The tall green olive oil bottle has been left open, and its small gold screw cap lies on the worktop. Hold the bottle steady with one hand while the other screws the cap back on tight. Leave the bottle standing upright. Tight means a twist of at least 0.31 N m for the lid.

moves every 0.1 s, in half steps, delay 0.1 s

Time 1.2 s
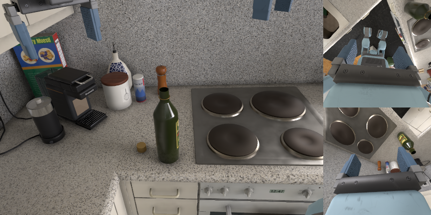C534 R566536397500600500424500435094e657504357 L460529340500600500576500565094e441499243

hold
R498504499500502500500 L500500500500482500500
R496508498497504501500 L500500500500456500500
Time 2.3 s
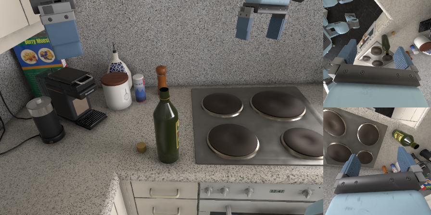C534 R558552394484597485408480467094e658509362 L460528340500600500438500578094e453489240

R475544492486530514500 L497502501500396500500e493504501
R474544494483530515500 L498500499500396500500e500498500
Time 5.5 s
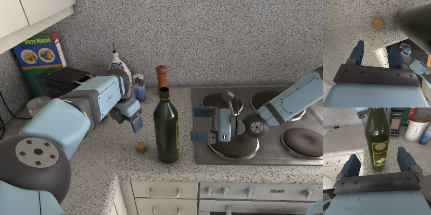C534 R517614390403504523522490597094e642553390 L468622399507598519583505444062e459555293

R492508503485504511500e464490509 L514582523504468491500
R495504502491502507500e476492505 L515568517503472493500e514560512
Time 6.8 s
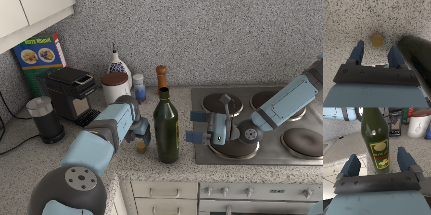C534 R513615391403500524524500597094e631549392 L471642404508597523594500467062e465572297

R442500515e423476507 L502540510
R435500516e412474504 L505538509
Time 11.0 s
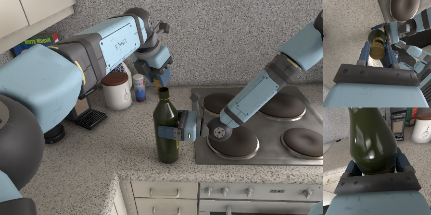C534 R493615396403500525525500597077e607542393 L496576395523593528577500437035e457533286

hold
hold
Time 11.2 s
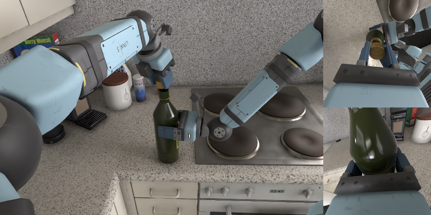C534 R493615396403500525525500597077e607543393 L497577395523593528577500437035e458533286

L498500499
L498502499
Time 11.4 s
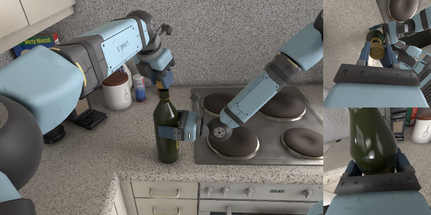C534 R493615396403500525525500597077e607543393 L497577395523593528577500437035e457533286

L498512499
L498522499499500502500
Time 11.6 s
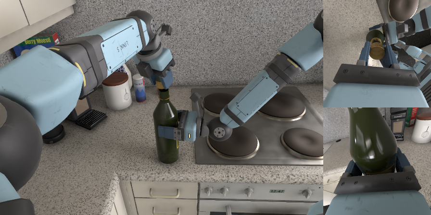C534 R493615396403500525525500597077e607543393 L497577395523593528577500437035e457534286

L497518501
L501512503
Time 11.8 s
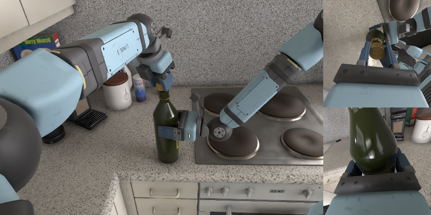C534 R493615396403500525525500597077e607543393 L496580395523593528577500437035e457534286

L505506504
L506504507497500501500
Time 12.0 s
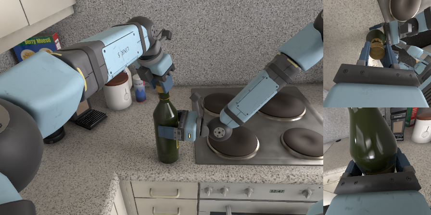C534 R493615396403500525525500597077e607543393 L497581395523593528577500437035e457535287

L502504505488500508500
L501506503480500516500
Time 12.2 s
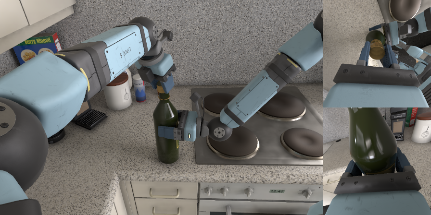C534 R493615396403500525525500597077e607543393 L497581396522594526577500437035e461536288

L500506500486500514500
L498508499
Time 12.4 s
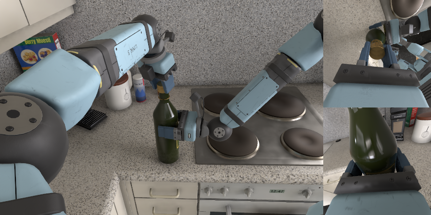C534 R493615396403500525525500597077e606543393 L497582396516597519577500437035e465536291

hold
L496502498
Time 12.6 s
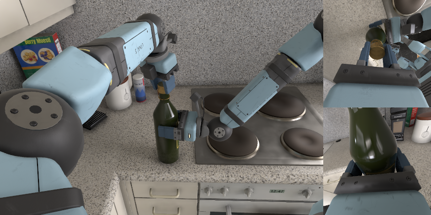C534 R493615396403500525525500597077e607542393 L497583396515597518577500437035e465536291

hold
hold
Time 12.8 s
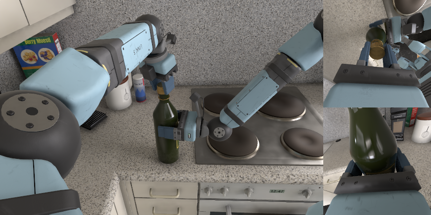C534 R493615396403500525525500597077e607543393 L497583396515597518577500437035e465536290

L500512500500500500508
L498522499497500501500
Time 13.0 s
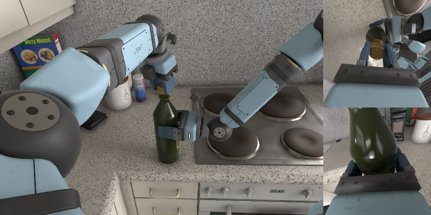C534 R493615396403500525525500597077e607543393 L497583396515597518577500437035e465536291

L498518499490500509500
L498508499480500516490
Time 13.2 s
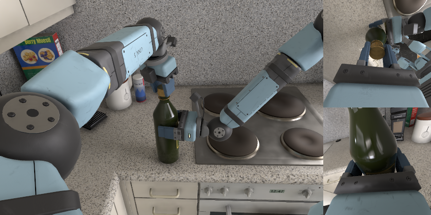C534 R493615396403500524524500597077e607542393 L497586396514598517577500437035e467537292

L498504499476500520500
L498504499479504519500
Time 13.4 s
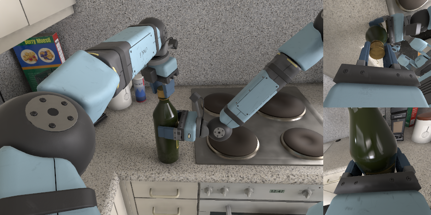C534 R493615396403499525525500597077e606543393 L497586395507599508577500437035e474539295

L498502499486526512500
L498502499494554504500
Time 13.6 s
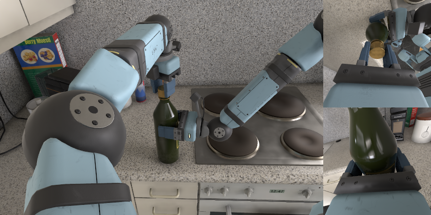C534 R493615396403499525525500597077e607543393 L497586395501600502575500434035e478541296

L498502499497580501500
L498504499499600502500
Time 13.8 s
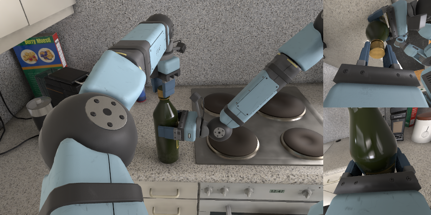C534 R493615396403499525525500597077e607543393 L497586395500600501556500417035e478542297

L498504499499606502500
L498504499497606501500
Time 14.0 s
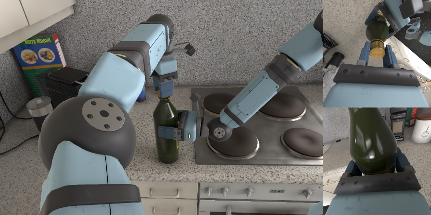C534 R493615396403499525525500597077e607543393 L497586395500600501519501402035e477543297

L500504500499606502500
L500504500500608500500
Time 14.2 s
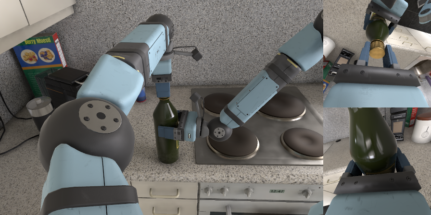C534 R493615396403499525525500597077e607543393 L497586395500600500478501403035e477544297

L498504499498608499500
L498504499499606502500
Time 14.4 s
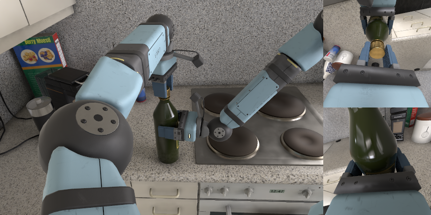C534 R493615396403499525525500597077e607543393 L497586395500600500440501420035e477545297

L500504500499606502500
L498504499499608502500
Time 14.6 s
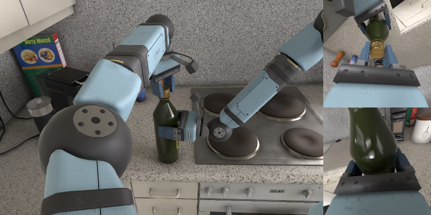C534 R493615396403499525525500597077e607543393 L497586395500600501413500450035e476545297

L498504499499608502500
L498504499499606502500
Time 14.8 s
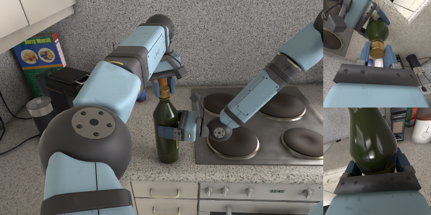C534 R493615396403499525525500597077e607543393 L497586395500600500401500490035e476546297

L498504499499606502500
L498504499499608502500
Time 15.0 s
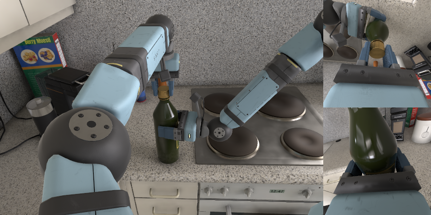C534 R493615396403499525525500597077e606543393 L497586395500600500405500530035e475547298

L497504501500608500500
L497504501500606500500
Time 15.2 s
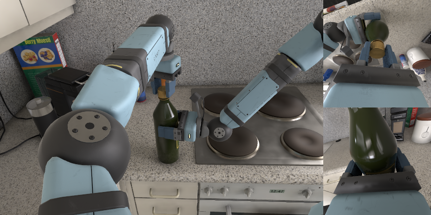C534 R493615396403499525525500597077e606543393 L497586395500600500425500567035e475548298

L497504501499606502500e503498499
L498504499500608500500
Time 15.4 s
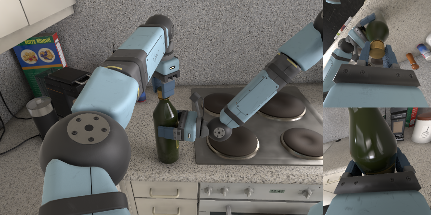C534 R493615396403500525525500597077e606543393 L497586395500600500458500591035e476548298

L498504499500608500500
L497504501500604500500
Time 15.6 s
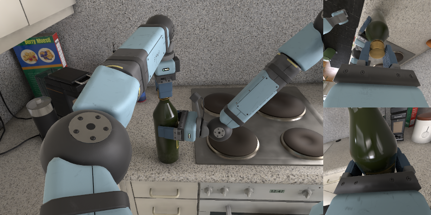C534 R493615396403500525525500597077e606543393 L497586395500600500499500600035e475548298

L497504501500596500500
L499504502500584500500
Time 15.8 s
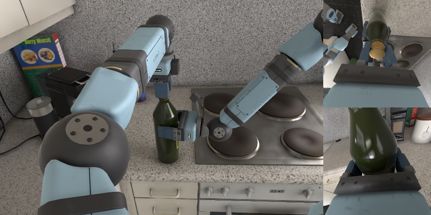C534 R493615396403500525525500597077e606543393 L497586395500600500537500593035e475549298

L497504501500572500500
L497504501500560500500
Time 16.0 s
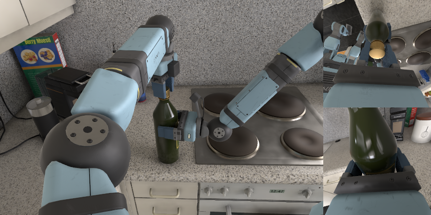C534 R493615396403500526526500597077e606543393 L497586395500600500562500578035e475549298

L497504501500538500500
hold
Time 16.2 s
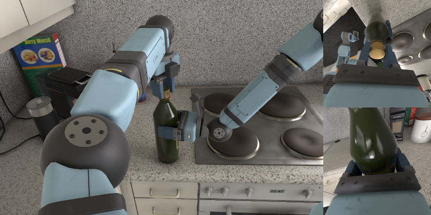C534 R493615396403499526526500597077e606543393 L496586395500600500576500565035e475549298

hold
R499502502498496499517 L501504498500502500540
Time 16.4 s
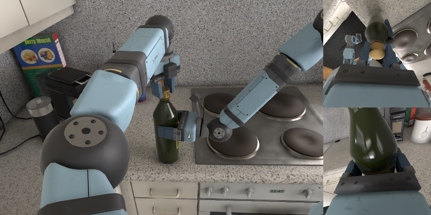C534 R493615396403499526526500597077e606543393 L496586395500600500577500563035e475549298

L501504498500502500540
L500504500498502499540
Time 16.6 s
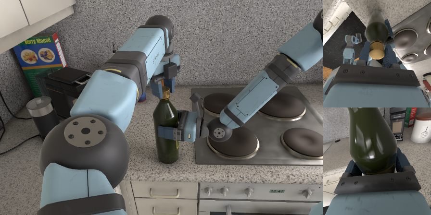C534 R493615396403500525525500597085e606543393 L496587395500600501577500563045e474549298

R499498502500498500500 L500500500498502499524
hold
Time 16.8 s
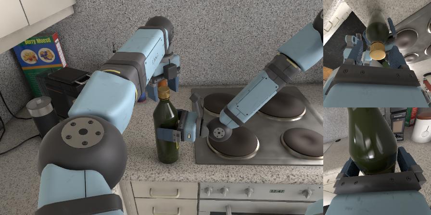C534 R493615396403500525525500597094e606543393 L496587395500600500578500563075e475550298

hold
hold
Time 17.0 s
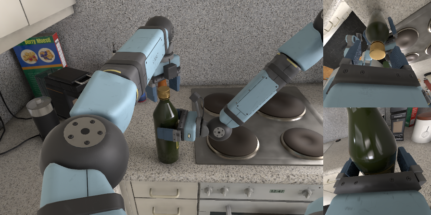C534 R493615396403500524524500597094e607542393 L497587395500600500578500562080e475550298

L499500502
R503502499
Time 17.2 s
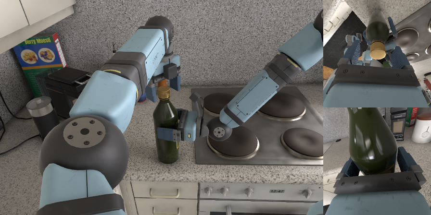C534 R493615396403500524524500597094e607542393 L496587395500600500578500562080e475550298

R510500496 L502490501
R522500494 L502478496
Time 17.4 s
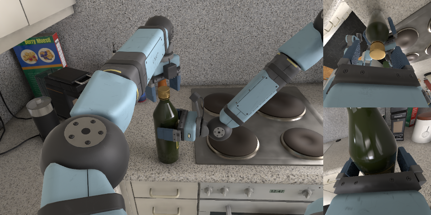C534 R494615396403500524524500597094e608543393 L496587395500600500578500562080e475549298

R543500490e545508501 L500458489
R561500484 L500442480
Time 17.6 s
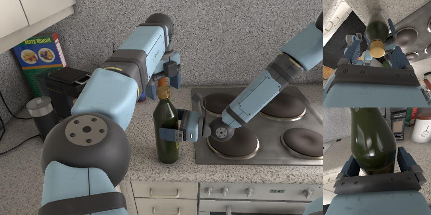C534 R497615395403500524524500597094e612543393 L497583395500600500578500562080e475547297

R569500481 L502440470
R566498482 L501448466
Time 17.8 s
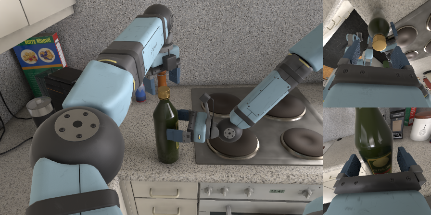C534 R504615393403500524524500597094e620543393 L497576392500600500578500562080e472542295

R548500488 L499464471
R526500494 L500480480
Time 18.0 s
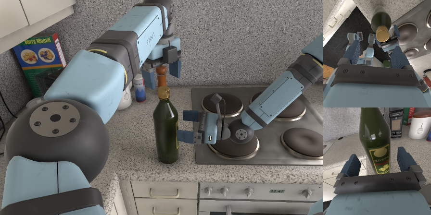C534 R512615392403500524524500597094e626544392 L497571388500600500578500563080e468539293

R512502498 L499492491500500500500
hold
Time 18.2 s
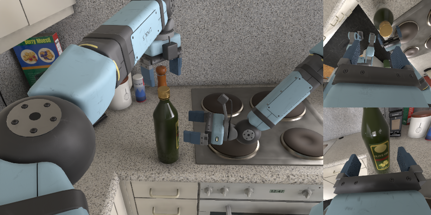C534 R514615391403500524524500597094e628544392 L497569386500600500578500563080e467538292

hold
hold
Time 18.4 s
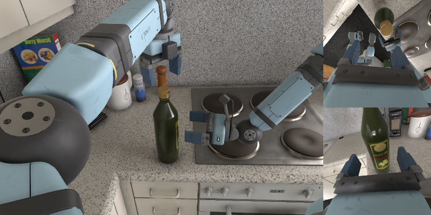C534 R514615391403500524524500597094e628544392 L497569386500600500578500563080e467538292

hold
hold
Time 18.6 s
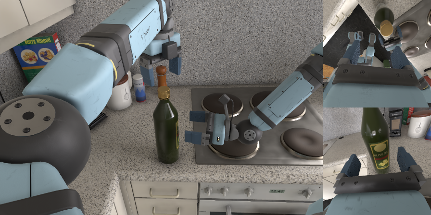C534 R514615391403500524524500597094e628544392 L497569386500600500578500563080e467538292

hold
hold
